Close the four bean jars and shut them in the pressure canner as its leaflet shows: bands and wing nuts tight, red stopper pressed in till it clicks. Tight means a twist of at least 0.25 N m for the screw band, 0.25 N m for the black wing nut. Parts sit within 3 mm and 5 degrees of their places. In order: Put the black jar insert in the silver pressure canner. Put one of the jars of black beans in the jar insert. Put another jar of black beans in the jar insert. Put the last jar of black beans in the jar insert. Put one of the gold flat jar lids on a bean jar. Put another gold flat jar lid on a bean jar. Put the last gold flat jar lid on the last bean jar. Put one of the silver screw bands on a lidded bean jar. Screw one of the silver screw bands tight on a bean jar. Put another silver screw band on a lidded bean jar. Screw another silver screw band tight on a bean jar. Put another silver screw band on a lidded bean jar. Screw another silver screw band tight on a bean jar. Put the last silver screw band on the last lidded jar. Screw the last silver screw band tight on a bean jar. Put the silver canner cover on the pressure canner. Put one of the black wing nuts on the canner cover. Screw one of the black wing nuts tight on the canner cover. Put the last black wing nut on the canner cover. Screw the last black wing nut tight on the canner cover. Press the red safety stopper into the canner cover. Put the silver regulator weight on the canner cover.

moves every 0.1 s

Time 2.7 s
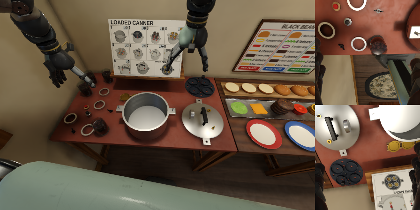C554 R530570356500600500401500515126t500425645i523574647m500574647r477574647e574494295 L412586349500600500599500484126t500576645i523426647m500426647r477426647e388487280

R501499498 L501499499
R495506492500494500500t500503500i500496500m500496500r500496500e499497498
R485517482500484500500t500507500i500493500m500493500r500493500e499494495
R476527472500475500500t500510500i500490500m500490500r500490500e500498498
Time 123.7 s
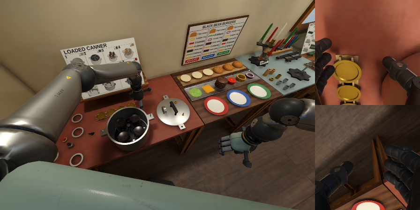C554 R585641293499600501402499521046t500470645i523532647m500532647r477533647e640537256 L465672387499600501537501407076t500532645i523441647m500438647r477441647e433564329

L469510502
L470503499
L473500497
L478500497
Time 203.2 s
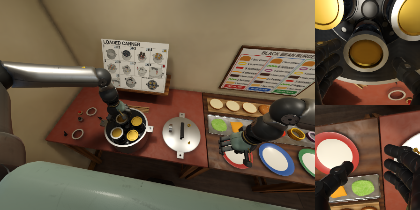C554 R585641294500600501402499521046t500470645i523532647m500532647r477533647e640538256 L444652347497600507423502436078t500547645i523455646m500452647r477455646e388546313

Lm500503500
Lm500503500
hold
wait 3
L500499498
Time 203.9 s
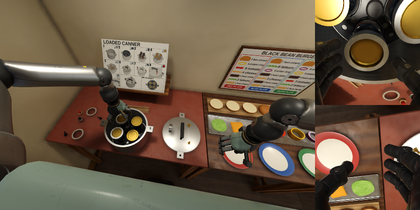C554 R585641294500600501402499521046t500470645i523532647m500532647r477533647e640538256 L444652347497600507425502433074t500546645i523455646m500455647r477455646e388546313

hold
hold
hold
L499500499500493499500t500497500i500504500m500504500r500504500
L499500499499486498500t500493500i500507500m500507500r500508500
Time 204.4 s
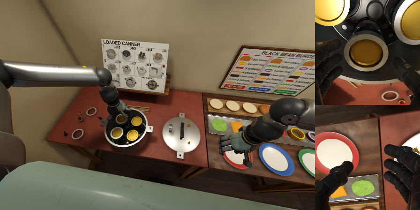C554 R585641294500600501402499521046t500470645i523532647m500532647r477533647e640538256 L444652347497600507426502432074t500546645i523455646m500455647r477455646e388546313

L500500499498484498500t500490500i500510500m500510500r500511500
L500500499498483498500t500488500i500512500m500511500r500512500
L500500498499482498500t500488500i500512500m500512500r500512500
L499500498499483498500t500498500i500501500m500501500r500501500
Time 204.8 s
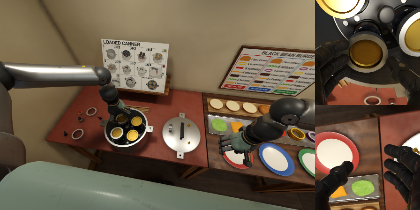C554 R585641294500600501402499521046t500470645i523532647m500532647r477533647e640538256 L444652346499600503449502414051t500535645i523467647m500467647r477468646e387547312

L499500499499485498500t500490498i500505499m500505499r500505499
L499500499499487498500t500498500i500502500m500502500r500501500
L500500499499492499500t500495500i500505500m500505500r500504500
Lt500497500i500501500m500502500r500501500
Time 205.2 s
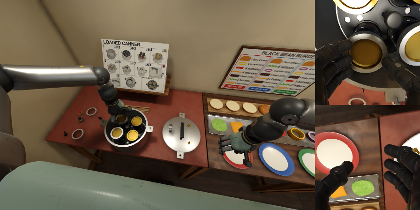C554 R585641294500600501402499521046t500470645i523532647m500532647r477533647e640538256 L444652346501600502465502406043t500530644i523470646m500470646r477471646e386549312

Lt500488497i500506499m500506499r500506499
Lt500499500i500501500m500502500r500501500
Lt500496499i500503500m500503500r500502500
L499504498t500505502i500499501m500499501r500499501e501499501
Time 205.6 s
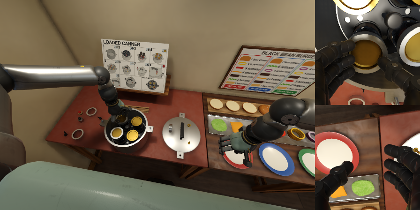C554 R585641294500600501402499521046t500470645i523532647m500532647r477533647e640538256 L444653346501600501466502406033t500525644i523474646m500474646r477474646e387549312

L498508498501504500500e504500503
L498507499500523500500
L497509499500543500500
L497509499500552500500t500504502i500498501
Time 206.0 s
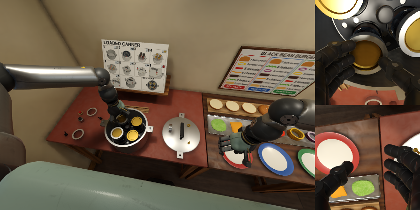C553 R585642294499600501402499521046t500470645i523532647m500532647r477533647e640538258 L444654347501600502437502423035t500526644i523474646m500473647r477474646e387548313

L497509499500554500500t500505502e504497504
L497509500500555500500i500497501e505496504
L497509500499555499500t500506502r500499501e504496504
L498509500499555499500e507497505
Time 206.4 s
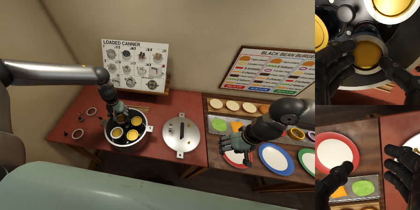C553 R585641294500600501402499521046t500470645i523532647m500532647r477533647e640538257 L443654348502600500400502493035t500526644i523475646m500473647r477474646e388544314

L498509499500554499500t500507502i500496501e505497504
Re500500500 L498509499500554499500r500498501e503504503
L498509500499555500500t500507503i500496501e504506504
L499509499499554500500t500508503i500495501r500497501e506503505
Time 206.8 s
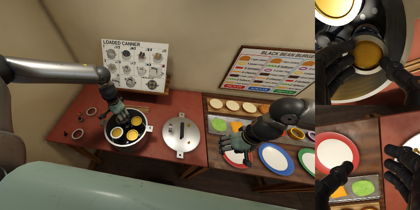C553 R585641294499600501402499521046t500470645i523532647m500532647r477533647e640537257 L444654349501600499427501568036t500526644i523474646m500473647r477474646e390543316

L499509499499554499500e505504504
L499509499499555499500t500509503e504505503
L499509498499555500500t500509503i500496501r500497501e505504504
L500509498499554500500t500510503r500497501e505506504
